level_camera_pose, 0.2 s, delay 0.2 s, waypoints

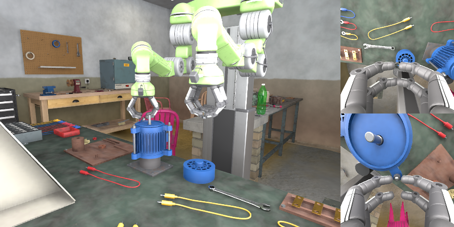R -107 184 880, 0 100 9, -100 0 -4, 15, tips 19 -16 131, 18 15 131, -18 15 131, -18 -15 130. L 107 126 638, 5 100 8, -83 0 55, 6, tips 19 10 131, 18 -12 132, -18 -6 131, -18 6 130. Base. Camera 356, 0 18 98, 100 -1 0
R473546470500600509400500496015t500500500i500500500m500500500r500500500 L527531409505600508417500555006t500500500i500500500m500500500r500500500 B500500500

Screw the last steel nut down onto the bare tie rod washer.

R473546470500600509400500497003t500506500i500494500m500495500r500505500 L527531409505600508417500555000t500495497i501508496m500506496r500493497 B499500500
